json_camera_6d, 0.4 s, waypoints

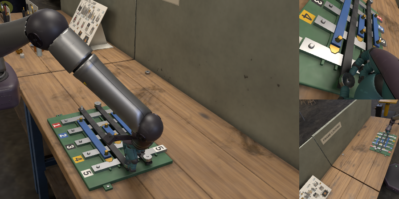R -62 209 1062, -5 89 45, -31 -44 84, 14, tips 21 26 107, 17 65 108, 7 45 63, -10 43 56, -22 41 51. Base. Camera 702, 5 -89 -45
{"arm": {"position": [-0.062, 0.209, 1.062], "rotation": [-0.949, 0.098, -0.300, -0.311, -0.445, 0.840], "gripper": 0.014, "thumb": [0.021, 0.026, 0.107], "index": [0.017, 0.065, 0.108], "middle": [0.007, 0.045, 0.063], "ring": [-0.010, 0.043, 0.056], "little": [-0.022, 0.041, 0.051]}, "base": [0.000, 0.000, 0.000]}

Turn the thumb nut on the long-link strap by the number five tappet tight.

{"arm": {"position": [-0.062, 0.209, 1.062], "rotation": [-0.947, 0.100, -0.304, -0.316, -0.447, 0.837], "gripper": 0.025, "thumb": [0.017, 0.019, 0.106], "index": [0.016, 0.073, 0.108], "middle": [0.007, 0.045, 0.069], "ring": [-0.010, 0.042, 0.060], "little": [-0.022, 0.040, 0.054]}, "base": [0.000, -0.001, -0.001]}
